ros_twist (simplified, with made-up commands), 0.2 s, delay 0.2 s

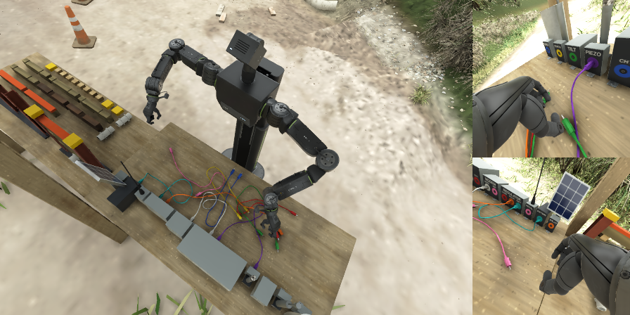R 387 -349 172, -2 26 -97, 100 8 0, 15, tips 14 20 91, 14 59 92, 6 37 62, -8 34 56, -18 33 50. L 460 481 70, 34 -8 -94, -21 -98 0, 15, tips 14 -20 90, 14 -59 91, 5 -37 62, -8 -34 55, -18 -33 50. Base. Camera 823 450 1182, -46 -26 -85, -61 79 9

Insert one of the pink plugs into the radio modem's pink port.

right_twist: {linear: {x: 0.000, y: 0.000, z: 0.000}, angular: {x: 0.00, y: 0.00, z: 0.00}}
right_gripper: {position: 0.015}
right_thumb: {thumb_x: 0.000, thumb_y: 0.000, thumb_z: 0.000}
right_index: {index_x: 0.000, index_y: 0.000, index_z: 0.000}
right_middle: {middle_x: 0.000, middle_y: 0.000, middle_z: 0.000}
right_ring: {ring_x: 0.000, ring_y: 0.000, ring_z: 0.000}
right_little: {little_x: 0.000, little_y: 0.000, little_z: 0.000}
left_twist: {linear: {x: 0.000, y: 0.000, z: 0.000}, angular: {x: 0.00, y: 0.00, z: 0.00}}
left_gripper: {position: 0.016}
left_thumb: {thumb_x: 0.000, thumb_y: 0.000, thumb_z: 0.000}
left_index: {index_x: 0.000, index_y: 0.000, index_z: 0.000}
left_middle: {middle_x: 0.000, middle_y: 0.000, middle_z: 0.000}
left_ring: {ring_x: 0.000, ring_y: 0.000, ring_z: 0.000}
left_little: {little_x: 0.000, little_y: 0.000, little_z: 0.000}
cmd_vel: {linear: {x: 0.001, y: -0.301}, angular: {z: -0.09}}
